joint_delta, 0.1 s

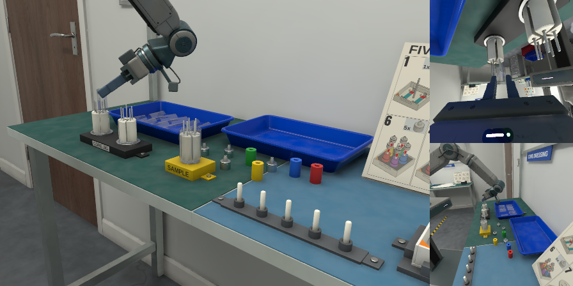R joints -16 59 -5 78 -144 -92 26, 493 224 132, -73 39 -57, -48 -88 2, 20. Torso joints 573. Base. Camera 210 -678 304, 53 79 -31, 83 -56 2

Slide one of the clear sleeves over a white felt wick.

R491515501474474484484498 B500500500
